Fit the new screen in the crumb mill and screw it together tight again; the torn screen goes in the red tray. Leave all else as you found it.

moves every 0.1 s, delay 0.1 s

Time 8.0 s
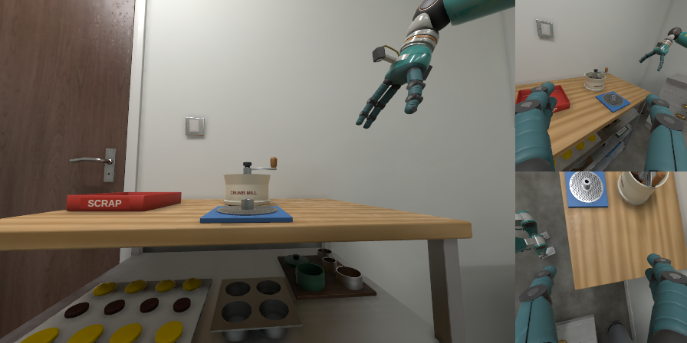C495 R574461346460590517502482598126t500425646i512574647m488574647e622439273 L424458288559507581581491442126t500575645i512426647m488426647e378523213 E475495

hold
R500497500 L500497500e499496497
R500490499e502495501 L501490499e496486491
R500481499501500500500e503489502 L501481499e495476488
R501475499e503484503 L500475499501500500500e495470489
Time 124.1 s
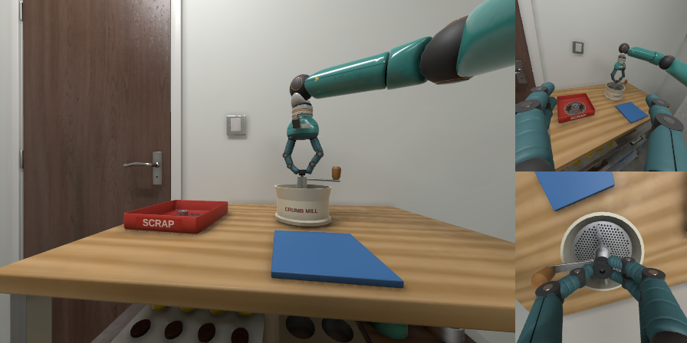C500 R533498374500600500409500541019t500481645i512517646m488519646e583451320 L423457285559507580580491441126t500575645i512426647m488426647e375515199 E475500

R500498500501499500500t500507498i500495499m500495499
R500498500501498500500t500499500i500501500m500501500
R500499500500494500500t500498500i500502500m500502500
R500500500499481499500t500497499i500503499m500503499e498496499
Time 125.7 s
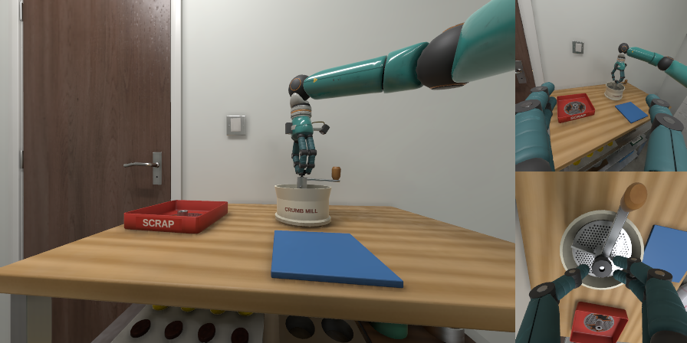C500 R532498375500600500521500402033t500474645i512525646m488525647e582453321 L423457285559507580580491441126t500575645i512426647m488426647e375515199 E475500

R499500499500445500500
R500500500500445500500
R499500500500444500500e499498500
R500500499500444500500
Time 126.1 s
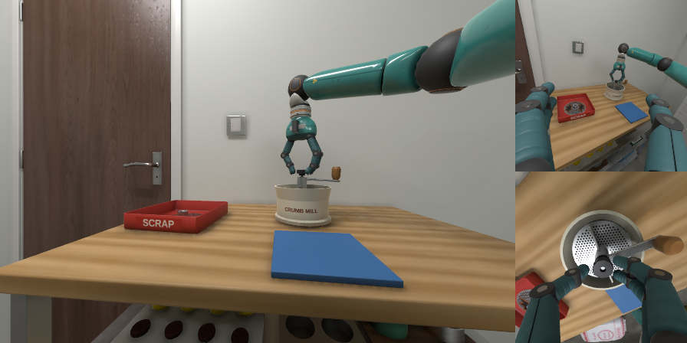C500 R532498375500600500586500449033t500474645i512525646m488525647e582455322 L423457285559507580580491441126t500575645i512426647m488426647e375515199 E475500

R500499498500445500500
R500500499500445500500
R500500500500444500500
R500500499499444500500
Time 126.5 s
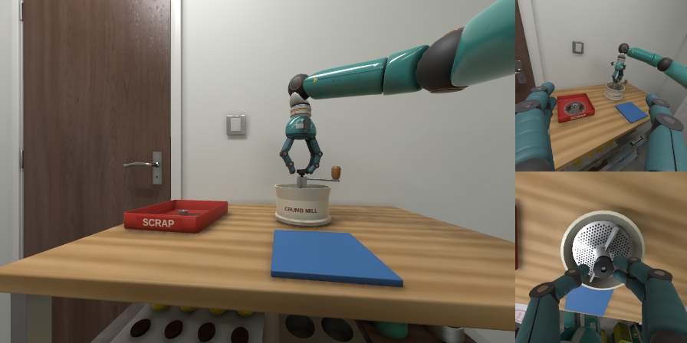C500 R532498374500600501596500528033t500474645i512525646m488525647e582455322 L423456285559507580580491441126t500575645i512426647m488426647e375515200 E475500

R501500499499444500500
R501500500500445500500
R501500500500445500500e500499500
R501500499500445500500
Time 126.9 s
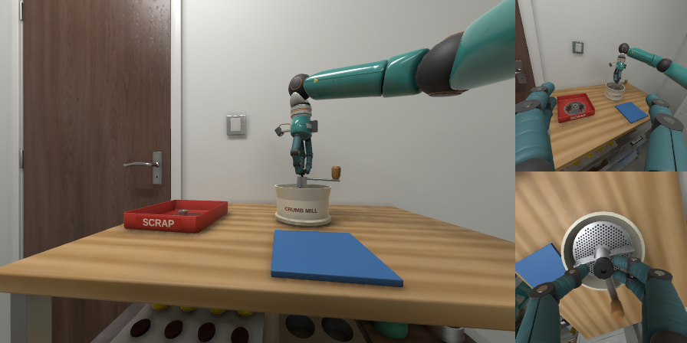C500 R532498374500600500544500590033t500474645i512525646m488525647e582456322 L423456285559507580580491441126t500575645i512426647m488426647e375515199 E475500

R501500500500447500500
R501500500500456500500
R500500500500468500500
R500500500500482500500
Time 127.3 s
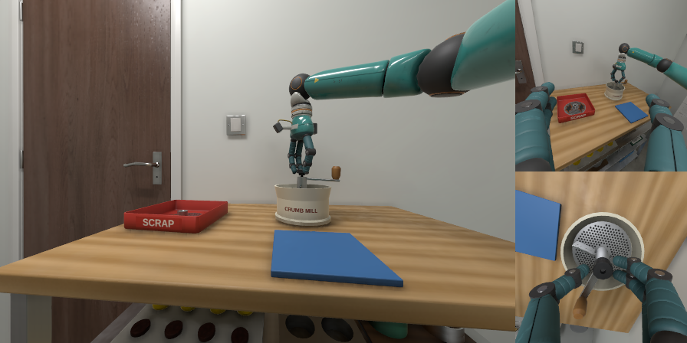C500 R533498374500600500475500597033t500474645i512525646m488525647e583457322 L423456285559507580580491441126t500575645i512426647m488426647e375515199 E475500

R500500500500492500500
hold
hold
Rt500504500i500497500m500496500
R500500500500501500500t500510500i500490500m500490500
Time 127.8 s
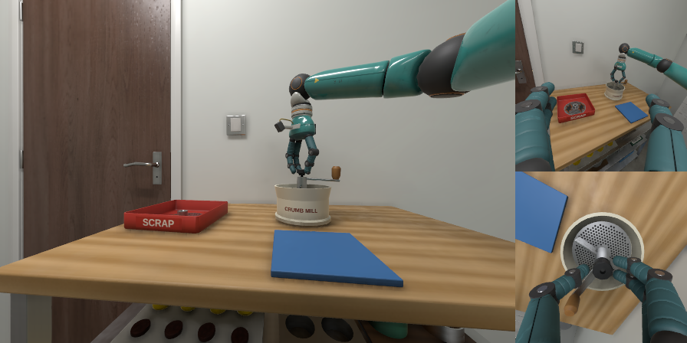C500 R533498374500600500464500593033t500474645i512525646m488525647e583457322 L423456285559507580580491441126t500575645i512426647m488426647e375515199 E475500

R500500500500503500500t500506498i500496499m500495499
R500501500500506500500t500514495i500490497m500489496
R500501499500515500500t500520490i500486494m500483493
R500500499500524500500t500515494i500490497m500487495
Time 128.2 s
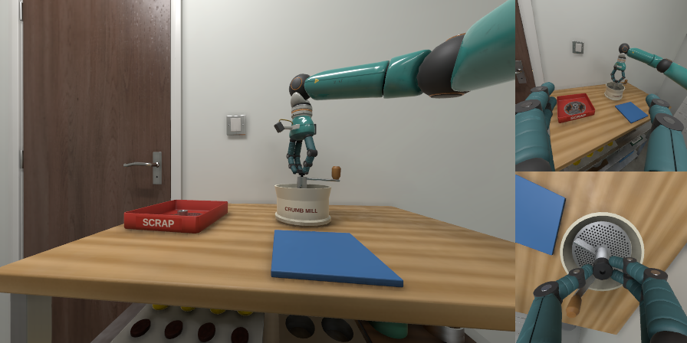C500 R533498374500600500471500596021t500481644i512518645m488521646e583457322 L423456285559507580580491441126t500575645i512426647m488426647e375515199 E475500

R500500500500536500500t500515494i500489497m500484495
R499499500500547500500t500516494i500488497m500483495e499496499
R499499500500552500500t500519492i500486495m500481493
R500500500500553500500t500521490i500484494m500479492
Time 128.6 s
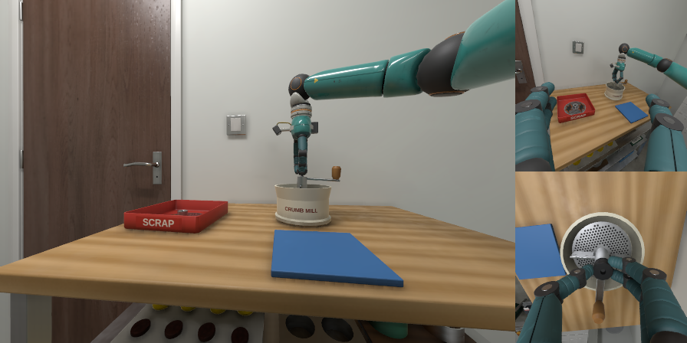C500 R532498374500600500528500596020t500482644i512518646m488521646e583456322 L423456285559507580580491441126t500575645i512426647m488426647e375515199 E475500

R500500500500552500500t500522489i500483493m500478491
R500500499500553500500t500522490
R500500499500552500500e501496498
R500499499500553500500
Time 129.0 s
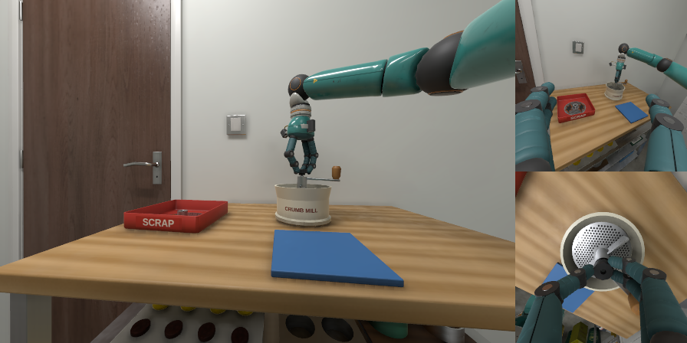C500 R532498374500600500588500548019t500483644i512518646m488520646e582456322 L423456285559507580580491441126t500575645i512426647m488426647e375515199 E475500

R500499499500552500500
R500500499500553500500
R500500498500552501500
R500499498500552501500
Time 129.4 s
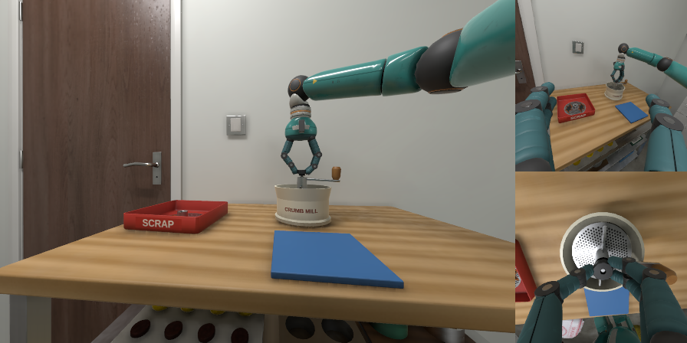C500 R532499375500600500596500473019t500482644i512517645m488520646e582455322 L423457285559507580580491441126t500575645i512426647m488426647e376515199 E475500

R499500498500552500500
R499500498500553500500e499494499
R499499498500553500500
R499499498500552501500
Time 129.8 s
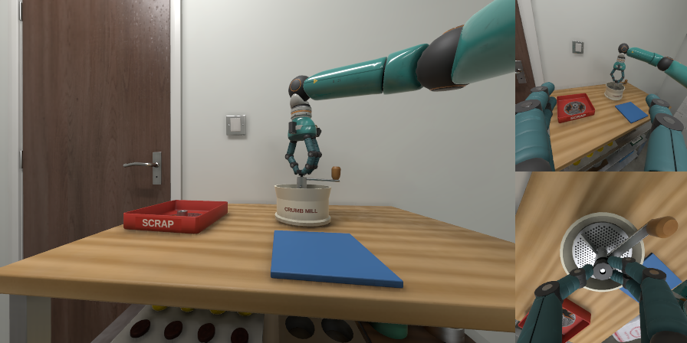C500 R533499375500600500549500413019t500482644i512517645m488520646e582454321 L423457285559507580580491441126t500575645i512426647m488426647e375515199 E475500

R498500498500552501500
R498500498500552500500
R498499498500552500500
R498499499500552500500
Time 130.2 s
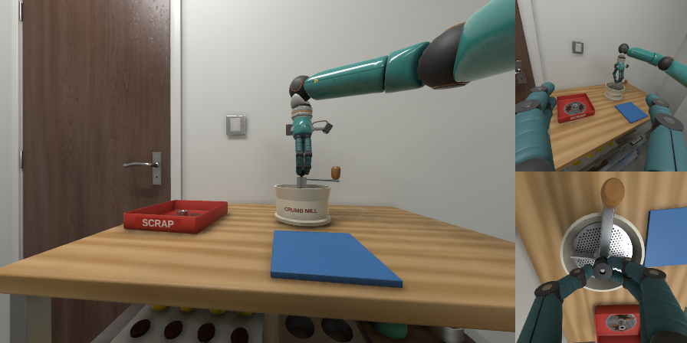C500 R533499375500600500474500403019t500482644i512517645m488520646e582453321 L423457285559507580580491441126t500575645i512426647m488426647e375515199 E475500

R498500499500552500500
R498500499501552500500e499494499
R498499499501552501500
R498499499501553501500
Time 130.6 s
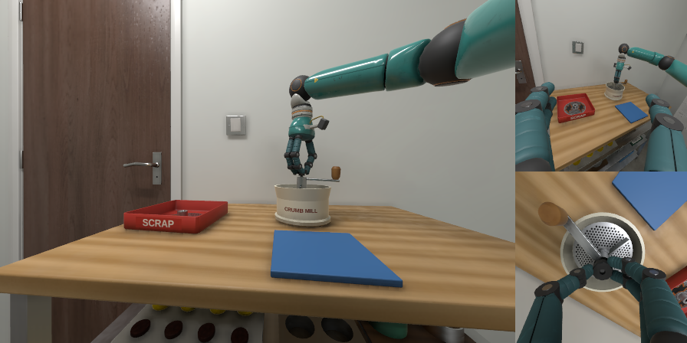C500 R533499374501600500414501449019t500482644i512517645m488519646e582452321 L423457285559507580580491441126t500575645i512426647m488426647e375515199 E475500

R498500500500553500500
R498500500500550500500
R499499500500541500500
R499499500501531501500
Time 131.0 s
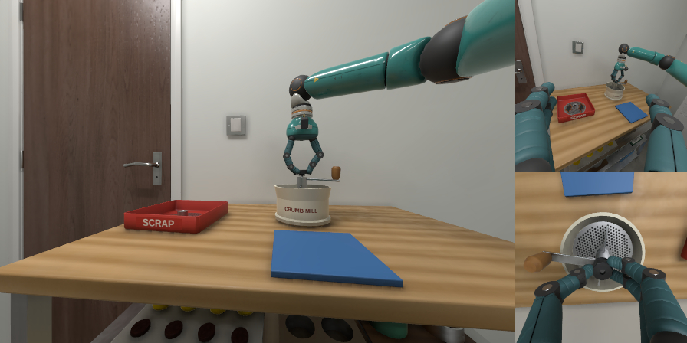C500 R533499374500600500402500521019t500482645i512516645m488520646e583451320 L423456285559507580580491441126t500575645i512426647m488426647e375515200 E475500

R499500500501517501500t500521490i500487495m500481493
R499499500500506500500t500517493i500490497m500485495
Rt500516493i500491497
R499500501500500500500
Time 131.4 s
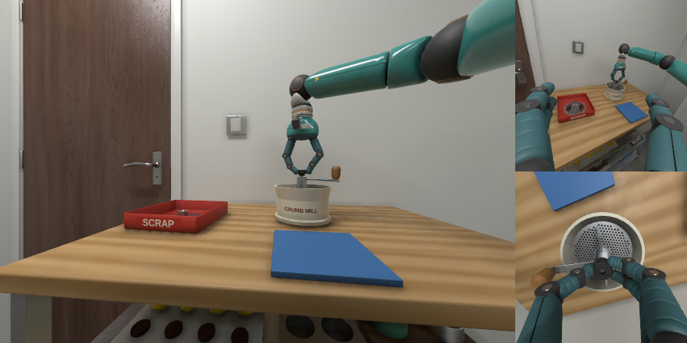C500 R533499374500600500409500541020t500482645i512517645m488520646e583451320 L423456285559507580580491441126t500575645i512426647m488426647e375515199 E475500

Rt500513495i500492497m500488496
Rt500505498i500497499m500496499
R500500500500499500500t500499500i500501500m500501500
R500500500500498500500t500498500i500502500m500502500
R500500501500494500500t500498500i500504500m500504500
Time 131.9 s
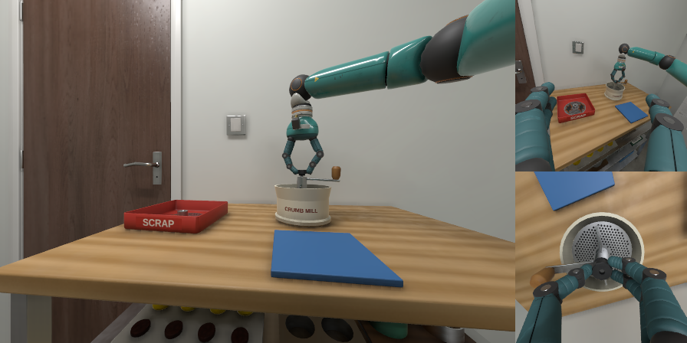C500 R533499374500600500409500541023t500479645i512518646m488521646e583451320 L423456285559507580580491441126t500575645i512426647m488426647e375515199 E475500

R500500501500481500500t500498500i500504500
R500500501500467500500t500498500m500502500
R500500501500455500500
R500501501500449500500e500500500
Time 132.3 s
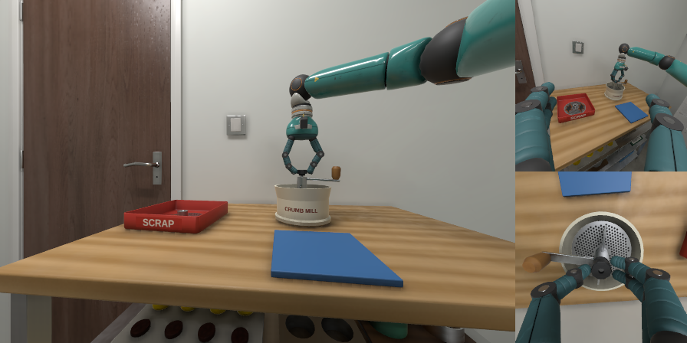C500 R533498374500600500400500506029t500476645i512522646m488524646e583452320 L423456285559507580580491441126t500575645i512426647m488426647e375515199 E475500

R500500500500446500500t500499500i500502500
R500499500500446500500
R500501501499446499500t500499500i500502501m500501500
R499500501500445499500t500499500
